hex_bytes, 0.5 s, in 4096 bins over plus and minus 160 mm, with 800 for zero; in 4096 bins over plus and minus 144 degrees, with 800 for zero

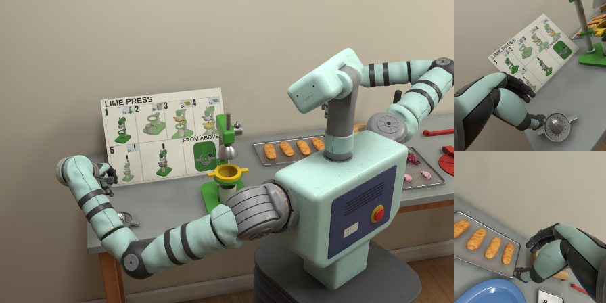R 343 876 1610, -7 100 4, 5 -4 100, 40, tips 13 13 104, 18 66 105, 3 65 105. L -328 923 1232, 23 95 19, -2 20 -98, 35, tips 13 -16 104, 18 -63 105, 3 -64 105. Base. Camera 1103, 0 54 84, 100 0 0

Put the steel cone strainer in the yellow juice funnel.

2B7C717A28057DE91C81980080080080080080080080080051069ECEE794710885BDC7FF81780A80081D80B7F582580B800800800
